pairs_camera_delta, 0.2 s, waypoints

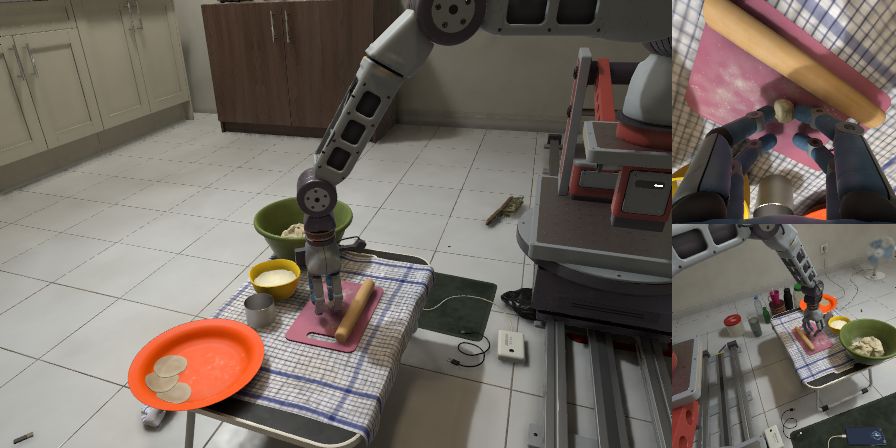R -22 164 1021, 6 89 45, 22 43 -88, 19, tips 19 -17 147, 18 18 146, -18 18 146, -18 -17 146. Camera 879, -5 -90 -44

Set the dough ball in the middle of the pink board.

position x=+0 y=+6 z=+3 rotation rx=-0.1 ry=-0.3 rz=+0.2 grip=-1 thumb thumb_x=+0 thumb_y=+0 thumb_z=+0 index index_x=+0 index_y=+0 index_z=+0 middle middle_x=+0 middle_y=+0 middle_z=+0 ring ring_x=+0 ring_y=+0 ring_z=+0
